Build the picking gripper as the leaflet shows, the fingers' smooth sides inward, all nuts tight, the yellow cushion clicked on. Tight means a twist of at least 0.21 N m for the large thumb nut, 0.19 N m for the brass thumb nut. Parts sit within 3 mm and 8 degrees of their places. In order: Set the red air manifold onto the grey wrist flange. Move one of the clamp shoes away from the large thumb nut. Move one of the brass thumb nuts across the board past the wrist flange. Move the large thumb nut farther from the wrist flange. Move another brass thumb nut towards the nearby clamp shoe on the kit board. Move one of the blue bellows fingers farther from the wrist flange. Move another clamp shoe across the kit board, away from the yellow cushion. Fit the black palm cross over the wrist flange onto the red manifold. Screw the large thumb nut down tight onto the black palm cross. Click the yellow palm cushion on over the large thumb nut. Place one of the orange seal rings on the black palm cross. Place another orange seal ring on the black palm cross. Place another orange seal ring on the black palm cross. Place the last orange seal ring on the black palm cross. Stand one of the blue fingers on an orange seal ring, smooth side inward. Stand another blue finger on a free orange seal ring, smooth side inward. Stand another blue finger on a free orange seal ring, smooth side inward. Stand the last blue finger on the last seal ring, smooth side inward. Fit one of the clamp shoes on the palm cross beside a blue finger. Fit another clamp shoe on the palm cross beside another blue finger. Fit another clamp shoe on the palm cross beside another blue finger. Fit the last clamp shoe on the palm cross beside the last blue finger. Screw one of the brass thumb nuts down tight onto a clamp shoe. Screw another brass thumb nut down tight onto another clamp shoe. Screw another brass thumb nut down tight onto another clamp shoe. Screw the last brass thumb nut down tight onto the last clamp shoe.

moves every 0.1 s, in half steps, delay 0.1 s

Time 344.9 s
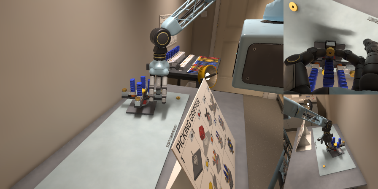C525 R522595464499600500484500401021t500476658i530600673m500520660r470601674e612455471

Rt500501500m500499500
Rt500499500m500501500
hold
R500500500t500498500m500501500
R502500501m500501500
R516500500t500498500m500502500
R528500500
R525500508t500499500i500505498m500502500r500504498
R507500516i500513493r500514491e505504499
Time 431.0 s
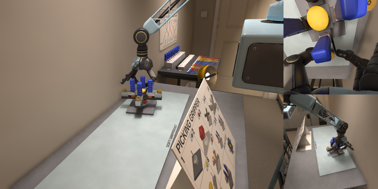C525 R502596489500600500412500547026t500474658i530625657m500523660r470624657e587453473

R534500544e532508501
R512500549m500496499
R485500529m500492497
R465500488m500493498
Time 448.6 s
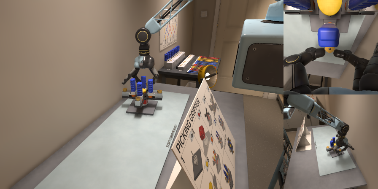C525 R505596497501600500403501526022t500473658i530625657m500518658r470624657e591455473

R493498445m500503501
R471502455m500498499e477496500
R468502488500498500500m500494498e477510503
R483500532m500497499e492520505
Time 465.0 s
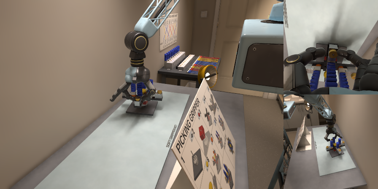C525 R495596445500600500402500518031t500474658i530625656m500528661r470623659e571444470

R474500520e487510502
R468498476e469506498
R482500448e470500496
R506500450
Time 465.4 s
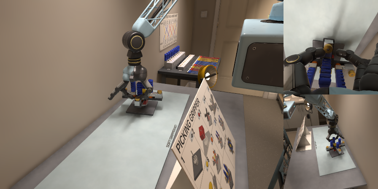C525 R492596447501600500402501518028t500472658i530625656m500524660r470623659e570445470

R523500477
R531500523
R519500553e530500504
R495500548e516508505
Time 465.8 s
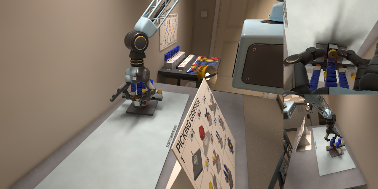C525 R495596445500600500402500518031t500474658i530625657m500528661r470623659e570443470

R474500520m500495498e492512502
R469500477m500498499e469508498
R482500448m500500499e464502495
R508500451m500501500e486494496
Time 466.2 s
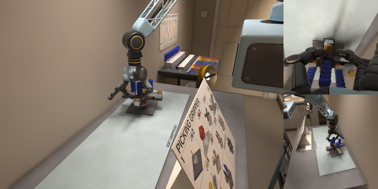C525 R492596447501600500402501518028t500472658i530625656m500523660r470623659e570445470

R525500478e508492498
R531500523e530492501
R520500552e533498503
R495502551m500497500e514506504
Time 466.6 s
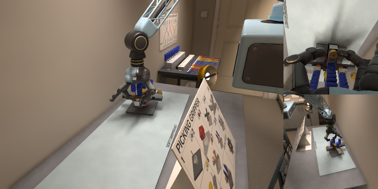C525 R495596445500600500402500517031t500474658i530625656m500528661r470623659e570443470

R473502521m500495499e489512503
R467498478e470506499
R481498449m500499500e468498495
R503496464
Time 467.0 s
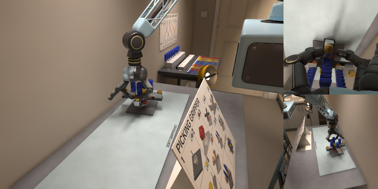C525 R492596447500600500402501518029t500471659i530625656m500524660r470623659e570445470

R517494494
R517494510
R509498505
hold
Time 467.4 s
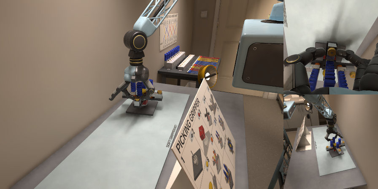C525 R494595445500600500402500518027t500474658i530625656m500525660r470623659e569443469

hold
R496500488
R493500477
R498504480m500499499
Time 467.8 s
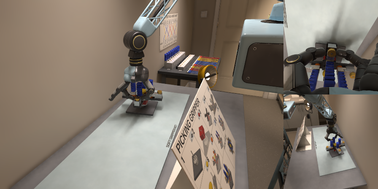C525 R493595443500600500402500518027t500474658i530625656m500524660r470623659e569443469

R508506495
R514504527e525504505
R510500553e529508506
R494500550m500499500e516508505
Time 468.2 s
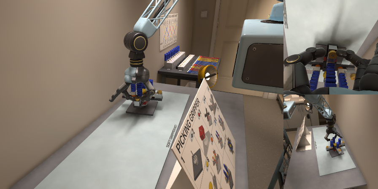C525 R494596445500600500402500518029t500474658i530625656m500526660r470623659e569443469

R475500522e490510501
R468500476e469506498
R480500448e468496495
R503500453e486492496
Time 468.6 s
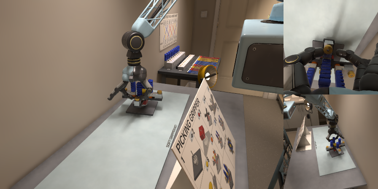C525 R491596446501600500402501518030t500470659i530625656m500524660r470623659e569445470

R522500478t500505498e510490499
R529498522t500503499e528492503
R520498552t500501500e535498504
R495500548e512506503
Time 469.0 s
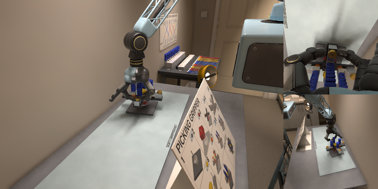C525 R494596445500600500402500518028t500474658i530625657m500526661r470623659e569443469

R474502520e486512501
R466500475e469504498
R478500447e464500495
R503498453t500504498e484494495
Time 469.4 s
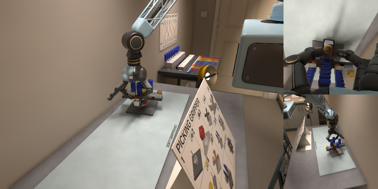C525 R491596447501600500402501518031t500470660i530625657m500524660r470623659e569445470

R523498477e508490498
R531500523e527494502
R519500551e532500505
R493500547e516508505
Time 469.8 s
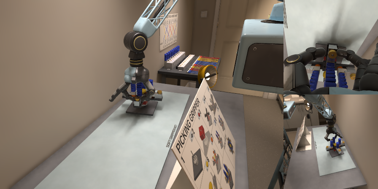C525 R494596445500600500402500518029t500474658i530625657m500526661r470623659e569443469

R473500519
R469500477
R480500448t500501500
R503500453t500504498e484494495
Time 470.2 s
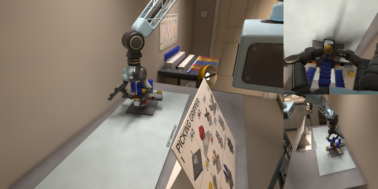C525 R491596447501600500402501518030t500470659i530625657m500524660r470623659e568444470

R522498478e510494499
R531498523e528498503
R519498551e532498505
R494502545e510506503
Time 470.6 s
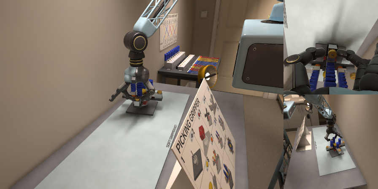C525 R494596445500600500402500518029t500474658i530625657m500526661r470623659e569443469

R473502519e486510501
R468500476e467508497
R480498448t500501500e468500495
R503498453e484494495
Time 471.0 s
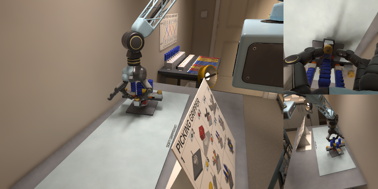C525 R491596447501600500402501518031t500470659i530625657m500524660r470623659e568444470

R522498478t500505498e508490498
R529500522t500503499e528494503
R519500551t500501500e532500505
R493500547e514504504
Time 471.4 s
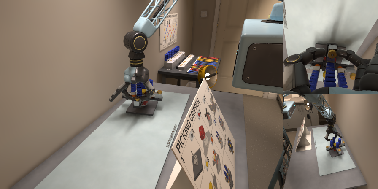C525 R494596445500600500402500518028t500474658i530625657m500526661r470623659e568443469

R474500520e488510500
R468500476e467508497
R480500448t500501499e468498495
R503500453t500504498e484492495
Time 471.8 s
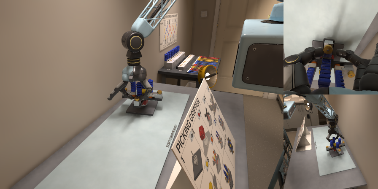C525 R491596447501600500402501518031t500470660i530625657m500524660r470623659e568444470

R523498477e508490498
R529498522e527492502
R519500551e532500505
R493502547e511508504
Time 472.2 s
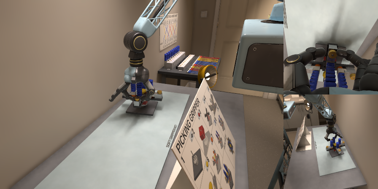C525 R494596445500600500402500518029t500474658i530625657m500526661r470623659e568443469

R473502519e487512502
R468498476e467506497
R480498448e466498494
R503498453e482494494
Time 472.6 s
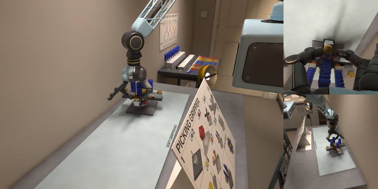C525 R491596447501600500402501518031t500470659i530625657m500524660r470623659e568444470

R522500478t500505498e508490498
R529500522t500503499e528494503
R519500551t500501500e532500505
R493500547e514504504
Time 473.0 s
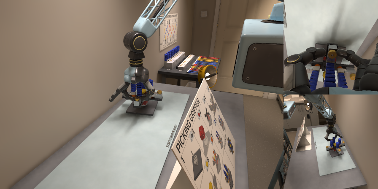C525 R494596445500600500402500518028t500474658i530625657m500526661r470623659e568443469

R474500520t500499500e488510500
R469500477e467506497
R479498450e466498494
R496496463t500504498e486492496
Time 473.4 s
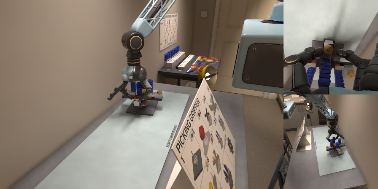C525 R491596447501600500402501518031t500470659i530625657m500524660r470623659e568444469

R514494492t500505498e510490499
R517494510t500505498e516492500
Rt500503499
Rt500501500
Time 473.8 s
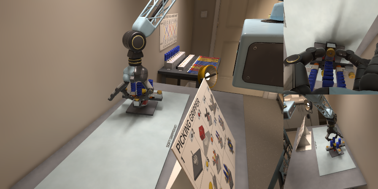C525 R493595445500600500402500518026t500474657i530625657m500524660r470623659e567442469

Rt500499501
Rt500497500m500502500
Rt500496500
Rt500497500m500502500
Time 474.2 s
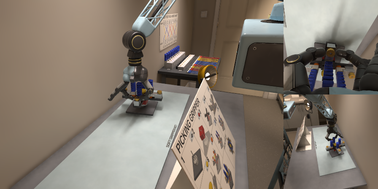C525 R493595445500600500402500518028t500473658i530625657m500525660r470623659e568442469

hold
R500498500500496500500
R501490503500482500500
R502484508500468500500t500503500m500498500r500502498
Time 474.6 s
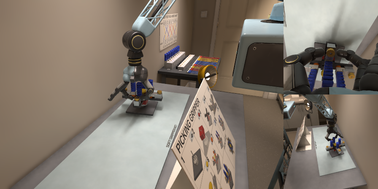C525 R493595445500600500401500516031t500472658i530625657m500526660r470623659e567442469

R503488507500474500500t500506500m500495500
R501494503
Rm500495500e502506501
Rt500503500m500495500
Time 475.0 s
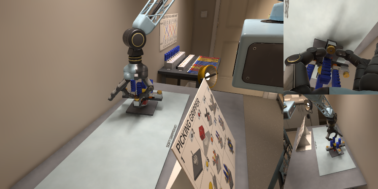C525 R493593446500600500400500501022t500476658i530625657m500522660r470622659e568440468

Rm500495500
Rt500503500m500495500
Rt500504500m500500499
Rt500499500m500499499
Rt500504497i500497503m500490495r500501499
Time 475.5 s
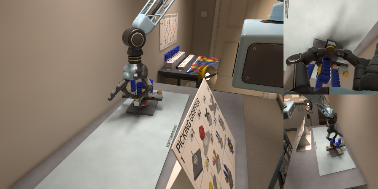C525 R493593446500600500400500502017t500479658i530625657m500519661r470622659e569441469

Rt500509494i500494505m500481490r500497502
Rt500514492i500493506m500475485r500494505
R502500501500504500500i500492506r500492506
R502500501500522500500t500515492i500492506m500474485r500494504
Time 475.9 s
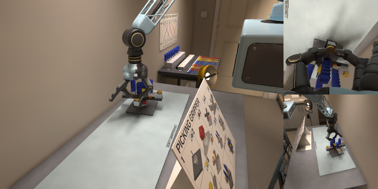C525 R493593446500600500400500502016t500479658i530619662m500519660r470615665e569441469

R502500501500544500500i500492506r500496503e500498500
R502500501500556500500t500515491i500492505
R502500501500556500500i500492505r500501499e500500500
R503500499500538500500i500492505
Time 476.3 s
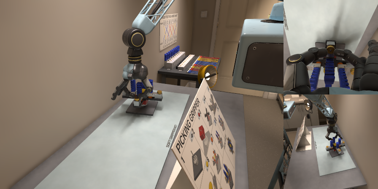C525 R493593446500600500405500531015t500479658i530609669m500518661r470608670e568440468

Ri500492505
Ri500492504r500497502
Ri500494503r500495503
Rt500511493i500497501m500480488r500497502
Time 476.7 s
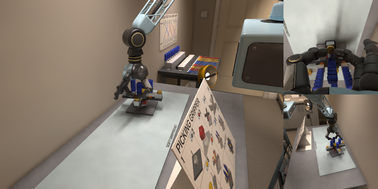C525 R493593446500600500409500541016t500479658i530599674m500518661r470606671e568440468

Rt500504498i500502499m500493497r500501499
R502500501t500499500i500504498m500500501r500504498
Rm500501500r500503498
Rt500498500
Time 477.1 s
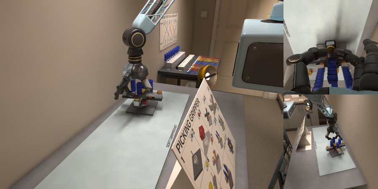C525 R493593446500600500409500541016t500479658i530600674m500519661r470607671e568440468

R500498500m500502499
R498494499t500496500m500503500
R498480499t500494500i500508496m500506500r500506496
R501466498t500494500i500514491m500507500r500511492
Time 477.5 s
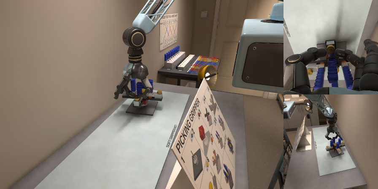C525 R493592446500600500409500542021t500476658i530602673m500521661r470607670e569440468

R501452498i500516489m500505499r500512491e518466490
R502446501500498500500t500501500i500514490m500499499r500511491e523464488
R511444509500480500500t500498500i500510492m500501500e535462488
R524446514500460500500i500506495m500501500r500505496e544466489
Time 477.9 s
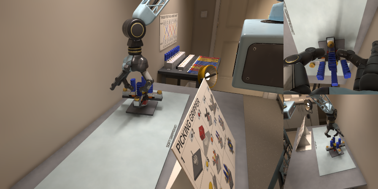C525 R493582446500600500409500540029t500473658i530620661m500526660r470621660e572433466

R535456519500442500500t500498500e555476493
R541468525500432500500r500501499e560486496
R543480526500426500500e561494499
R545488527500424500500e558500500
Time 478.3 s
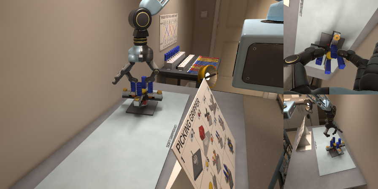C525 R500574450500600500400500499032t500471658i530624657m500527660r470624658e583427464

R546492525501424498500r500503497e554502499
R545498527501424498500e551508500
R545506527500424500500e551510500
R545512527500424500500e548516501
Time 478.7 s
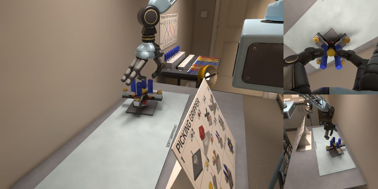C525 R510573455500600500415500447033t500471658i530624657m500527660r470622660e594427464

R545518527501424498500r500504496e546522504
R545524527503424499500e542522504
R541536525502430501500e534530506
R535548519500442500500r500504496e524536510
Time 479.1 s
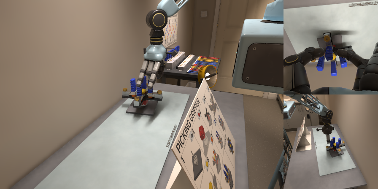C525 R519577461500600500455500410033t500471658i530624657m500527660r470622659e604431465

R522554511500464500500e508540514
R507550504e492536514
R500534500e489524510
R500514500501500498500e497512505
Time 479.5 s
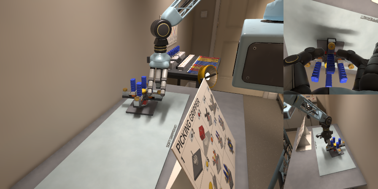C525 R522587463500600499476499403033t500471658i530624657m500527660r470622659e607439468

R502502501e499502502
hold
hold
R498506499500490500500
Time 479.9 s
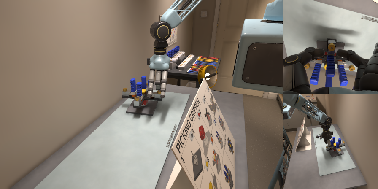C525 R523588463500600500476500403033t500471658i530624657m500527660r470622659e607441468

R499514497502474501500
R498522496502464501500
R498524496500462500500e496518507
R497518498500472500500e499518506
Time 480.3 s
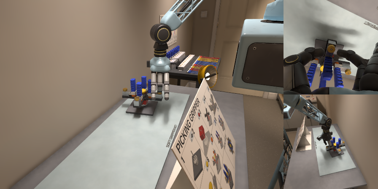C525 R522591462500600500494500400033t500471658i530624657m500527660r470622659e605442469

hold
hold
R500498500500500500500t500501500m500499500r500503497
Rt500504500m500495500
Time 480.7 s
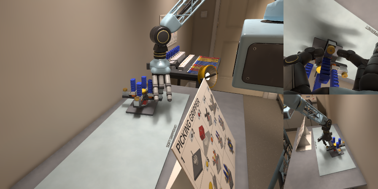C525 R522593462500600500504500400033t500471658i530624657m500527660r470622660e605444470

Rt500505500
Rm500495500
Rt500503500m500495500
Rt500503500m500495500
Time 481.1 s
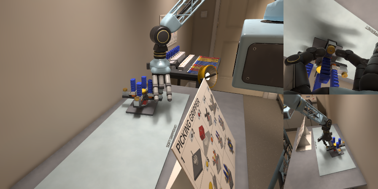C525 R522593462500600500504500400023t500475658i530624657m500522660r470621660e605444470

Rt500503500m500495500
Rt500504499m500499499
Rt500504499m500500499
Rt500504500
Rt500504500
